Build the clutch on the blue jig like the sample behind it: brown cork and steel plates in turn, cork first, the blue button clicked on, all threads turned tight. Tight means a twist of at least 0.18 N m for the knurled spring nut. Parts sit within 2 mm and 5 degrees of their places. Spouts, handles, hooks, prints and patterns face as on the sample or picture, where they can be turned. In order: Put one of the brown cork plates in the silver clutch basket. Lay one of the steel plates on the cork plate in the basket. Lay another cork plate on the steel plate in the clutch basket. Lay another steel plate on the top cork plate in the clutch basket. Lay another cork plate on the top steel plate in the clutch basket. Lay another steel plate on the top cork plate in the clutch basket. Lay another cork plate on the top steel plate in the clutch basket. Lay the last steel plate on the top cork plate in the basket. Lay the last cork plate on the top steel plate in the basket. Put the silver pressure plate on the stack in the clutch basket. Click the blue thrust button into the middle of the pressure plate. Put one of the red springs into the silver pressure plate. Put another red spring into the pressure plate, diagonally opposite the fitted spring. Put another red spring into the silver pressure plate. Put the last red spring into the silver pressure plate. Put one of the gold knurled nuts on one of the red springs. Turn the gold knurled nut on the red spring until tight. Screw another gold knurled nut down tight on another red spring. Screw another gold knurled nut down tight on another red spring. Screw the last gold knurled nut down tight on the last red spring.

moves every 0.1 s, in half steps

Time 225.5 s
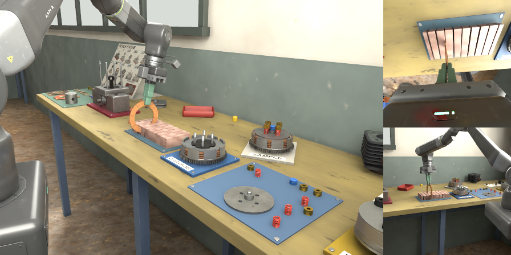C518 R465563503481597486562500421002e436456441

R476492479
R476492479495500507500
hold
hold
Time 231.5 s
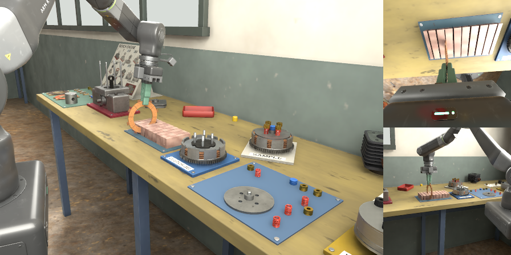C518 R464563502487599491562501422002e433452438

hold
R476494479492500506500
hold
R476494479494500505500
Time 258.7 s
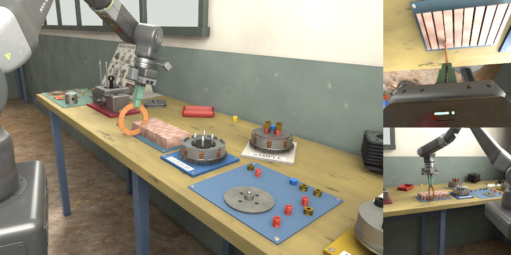C518 R457564497480597485562501421002e432451438

R476494479492500506500
hold
R476494479
hold
R476494479
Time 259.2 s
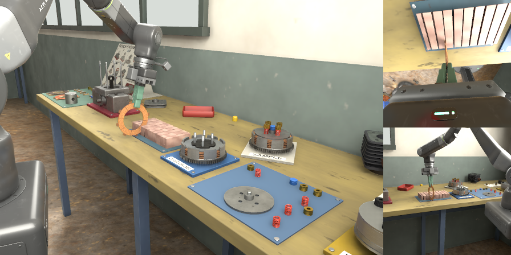C518 R457564497481597485562500421002e432451438

hold
R475494477493500508500
hold
hold
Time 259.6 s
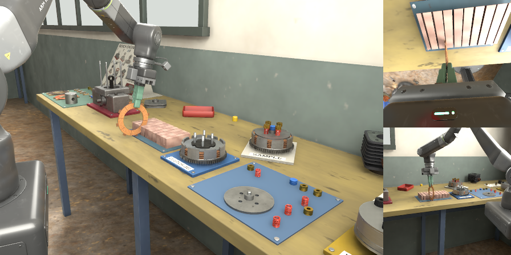C518 R457564497481597486562500421002e432451437

hold
R476494479493500508500
hold
R476494479
hold
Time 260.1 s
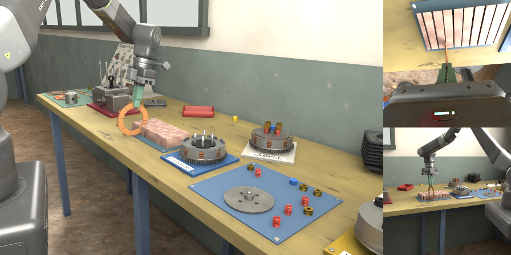C518 R457563497481597486562501421002e432451437

R475494477493500508500
hold
hold
hold
hold
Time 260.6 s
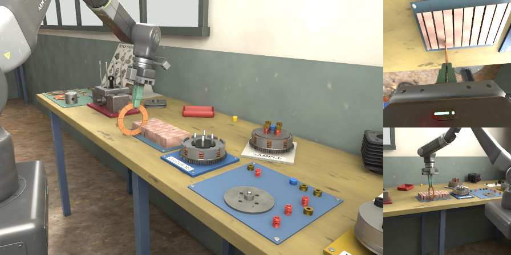C518 R457563496482597486562501422002e431450437

R476494479493500508500
hold
R476494479
hold
R476494479
hold
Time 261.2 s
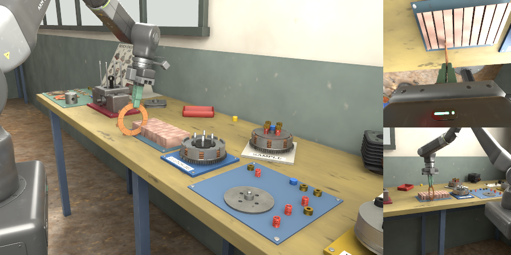C518 R456563496482598487562501422002e431450437

R475494477493500508500
hold
hold
hold
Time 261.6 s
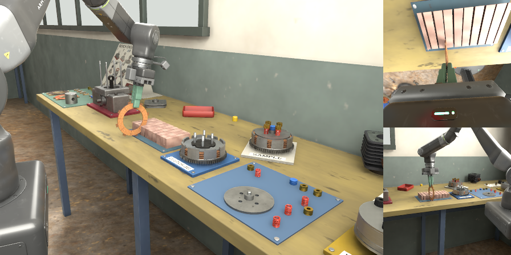C518 R456563496483598487562501422002e431450436

hold
R476494479492500506500
hold
R476494479495500507500
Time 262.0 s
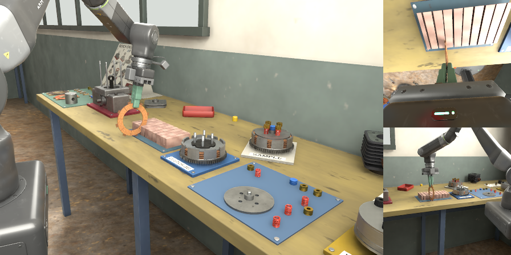C518 R456563496484598487562500422002e431449436

hold
R476494479
hold
R476496479
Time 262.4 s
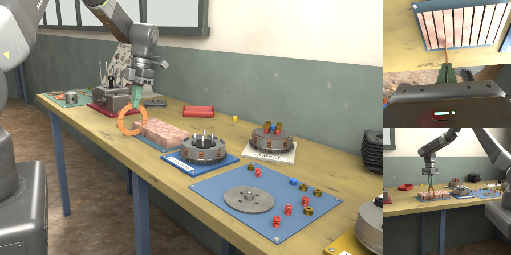C518 R456563496484598488562501422002e431449436

R476496479492500506500
hold
hold
R476496479495500507500
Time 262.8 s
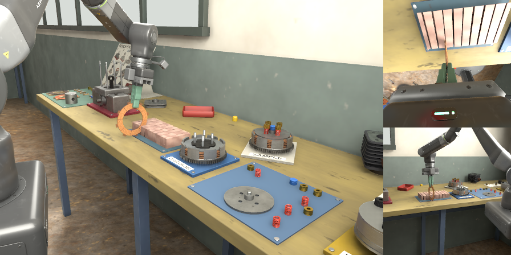C518 R456563496484598488562500422002e430449436

hold
R476496479
hold
R476496479
hold
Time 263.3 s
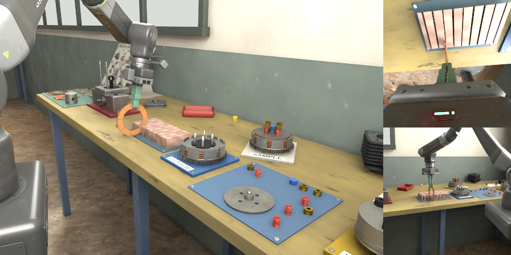C518 R456563496485598489562501422002e430449436

R476496479
R476496479492500506500
hold
R476496479
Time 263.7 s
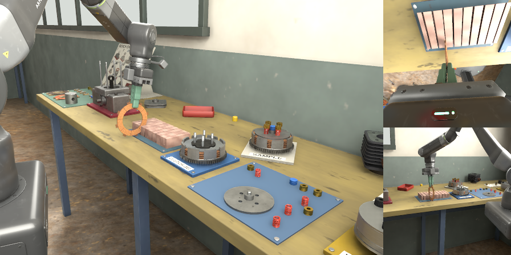C518 R456563496485598489562500422002e430448436

hold
R476496479493500508500
hold
hold
R476496479493500508500
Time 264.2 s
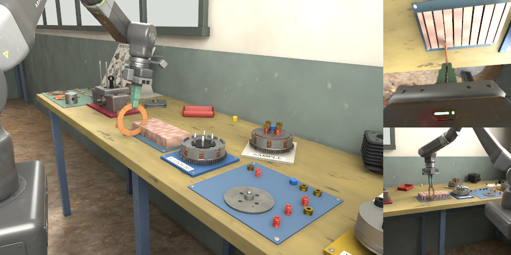C518 R456563496486598489562500422002e430448435

R476496479495500507500
hold
R476496479494500505500
hold
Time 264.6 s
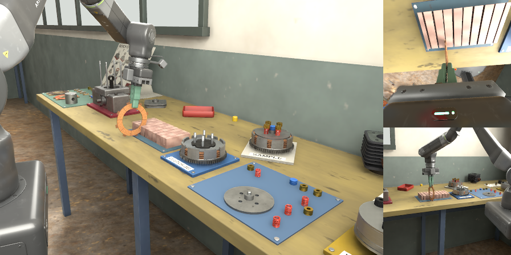C518 R456563496486599490562500422002e429448435

R476496479
hold
R476496479
hold
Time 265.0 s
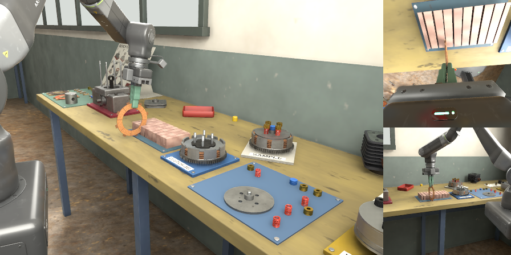C518 R455563496487599490562500422002e429448435

R475496477
R475496477494500505500
hold
hold
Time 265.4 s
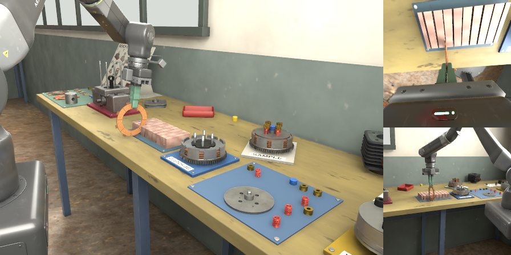C518 R455563495487599490562500422002e429447435

hold
hold
hold
hold
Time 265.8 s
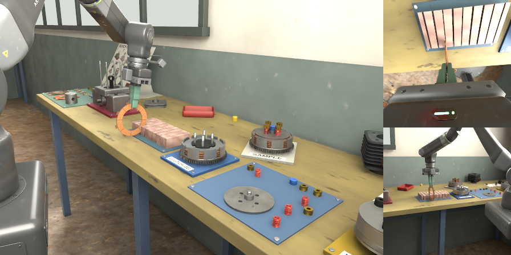C518 R455563495488599491562500422002e429447435

R476496479495500507500
hold
R476496479
hold
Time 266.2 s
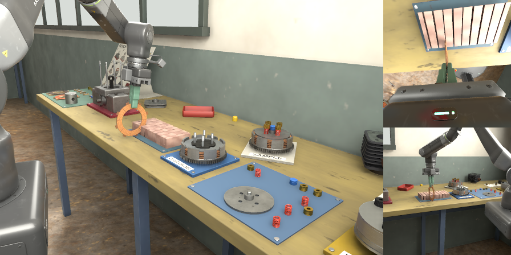C518 R455563495488599491562501422002e429447434

R476496479
hold
hold
R476496479492500506500
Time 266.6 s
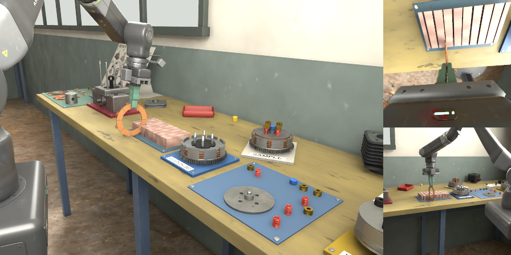C518 R455563495488599492562501422002e429447434

R475496477494500505500
hold
hold
hold
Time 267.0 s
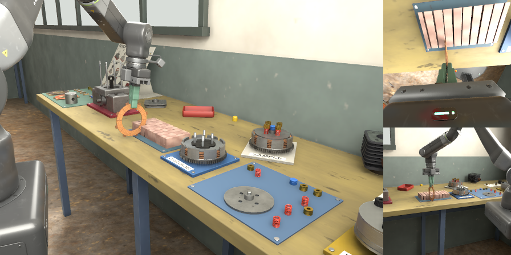C518 R455563495489599492562501422002e428446434

R475496477494500505500
hold
hold
hold
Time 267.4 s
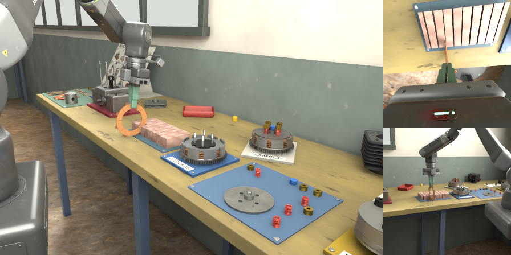C518 R455563495490599492562500422002e428446434

hold
hold
R475496477494500505500
hold
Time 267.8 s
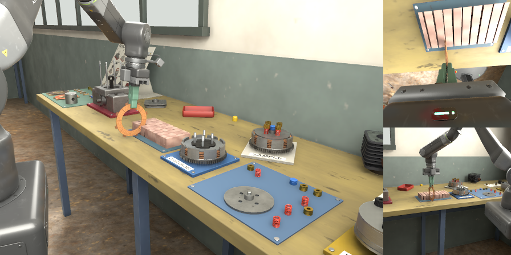C518 R455564495490599493562500422002e428446433

hold
hold
hold
hold
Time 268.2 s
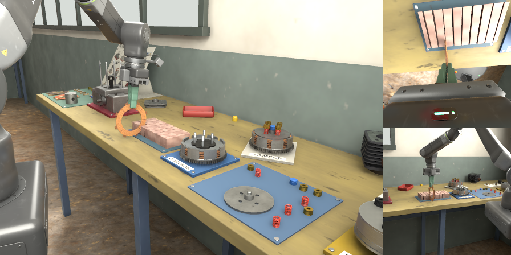C518 R454564495491599493562500422002e427445433

R476494479
R476494479493500508500
hold
R477494480493500508500
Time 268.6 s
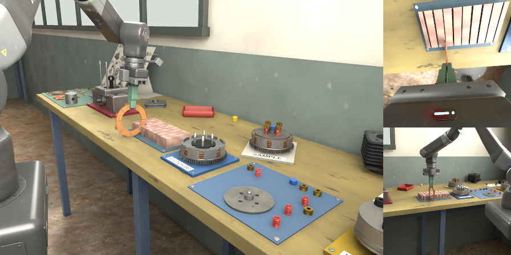C518 R454564495491599494562500422002e427445433

hold
hold
R476494479494500505500
R475494477496500504500
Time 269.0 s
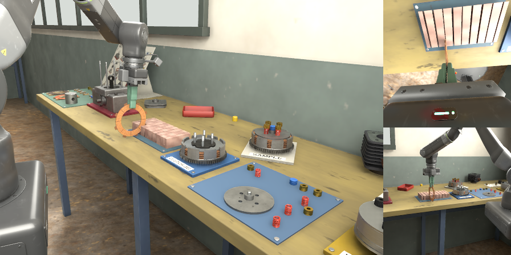C518 R454564494493600494562500422002e427445433

R476494479496500504500
R476494479
hold
R476494479495500507500
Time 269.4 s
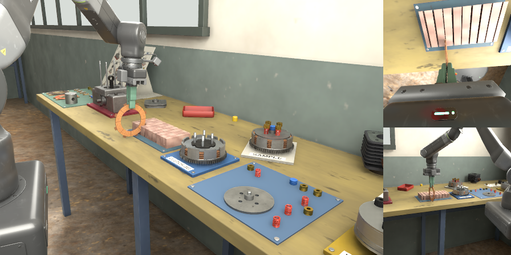C518 R454564494494600496562500422002e426444432

hold
R477492480494500505500
R477492480
hold
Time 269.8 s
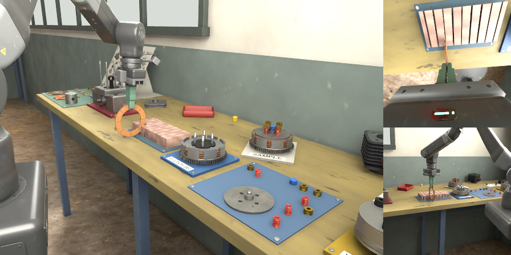C518 R453564494495600496562500422002e425443432

R476492479495500507500
hold
R477492480494500505500
R477492480
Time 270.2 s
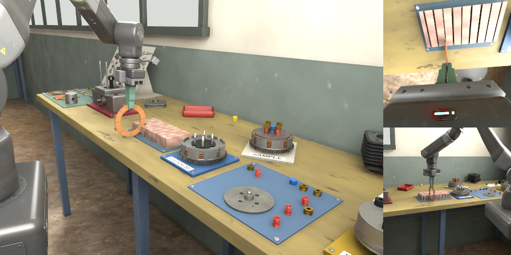C518 R453564494496600497562500422002e425443431

hold
R478492478495500507500
hold
R476492479494500505500
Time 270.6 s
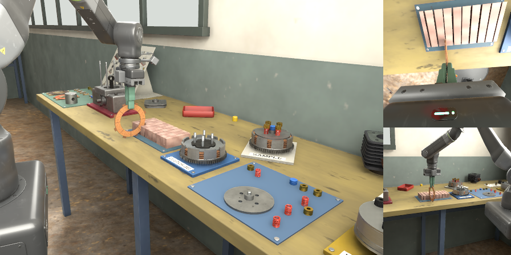C518 R453564493497600498562500422002e425443431

R476492479494500505500
hold
hold
R476490479496500504500
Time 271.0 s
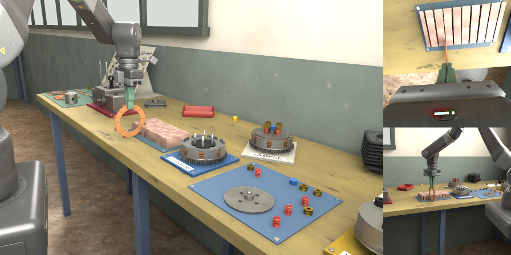C518 R453564493498600499562500422002e424442430

R475490477497500504500
R476490479497500504500
R477490480496500504500
R477490480
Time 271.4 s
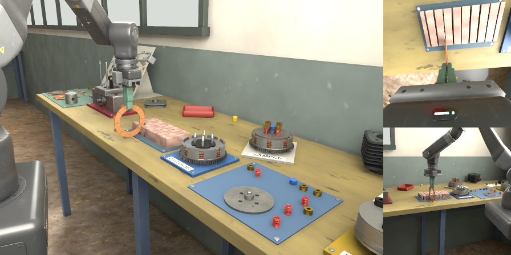C518 R452564493500600501562500422002e423441430

R476490479496500504500
R477488480496500504500
R478488480
R478488480494500505500
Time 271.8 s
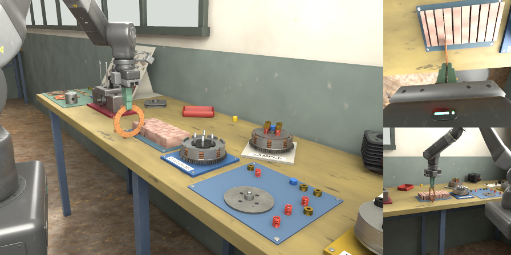C518 R452564492502600502562500422002e422441429

R478488480496500504500
R478488480496500504500
R478486480496500504500
hold
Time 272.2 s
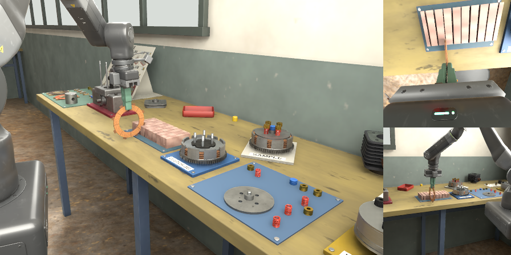C518 R451564492504600504562500422002e422440428

R478486480496500504500
R477486480496500504500
R477486480496500504500
R477486480496500504500
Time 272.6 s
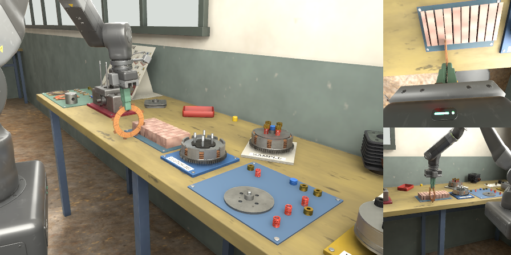C518 R450564492505600504562500422002e421439428

R478486480496500504500
R484486486497500504500
R487486488497500504500
hold
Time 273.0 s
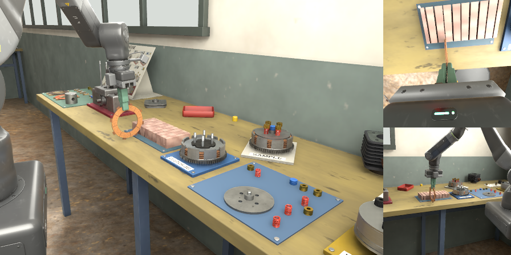C518 R449564490506600505562500422002e420439427

hold
R484486486503500496500
R479486481508500489500
R480488483506500490500
